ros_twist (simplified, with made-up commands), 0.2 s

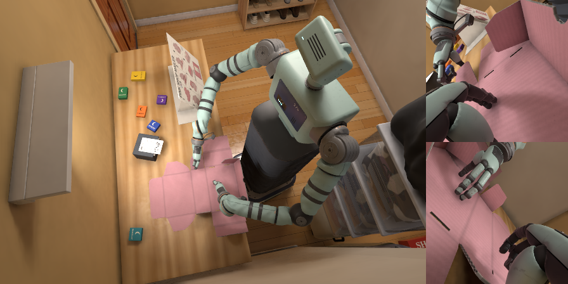R 475 -66 27, 31 19 -93, 46 83 32, 28, tips 13 11 91, 13 68 91, 5 36 62. L 420 117 13, 1 -3 -100, -4 100 -3, 81, tips 13 8 103, 18 -89 104, 4 -90 105. Base. Camera 539 344 1300, -14 -35 -93, -90 43 -2

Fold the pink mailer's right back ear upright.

right_twist: {linear: {x: 0.024, y: 0.069, z: 0.080}, angular: {x: 0.00, y: 0.00, z: 0.00}}
right_gripper: {position: 0.028}
right_thumb: {thumb_x: 0.000, thumb_y: 0.000, thumb_z: 0.000}
right_index: {index_x: 0.000, index_y: 0.000, index_z: 0.000}
right_middle: {middle_x: 0.000, middle_y: 0.000, middle_z: 0.000}
left_twist: {linear: {x: 0.000, y: 0.000, z: 0.000}, angular: {x: 0.00, y: 0.00, z: 0.00}}
left_gripper: {position: 0.081}
left_thumb: {thumb_x: 0.000, thumb_y: 0.000, thumb_z: 0.000}
left_index: {index_x: 0.000, index_y: 0.000, index_z: 0.000}
left_middle: {middle_x: 0.000, middle_y: 0.000, middle_z: 0.000}
cmd_vel: {linear: {x: 0.000, y: 0.000}, angular: {z: 0.00}}
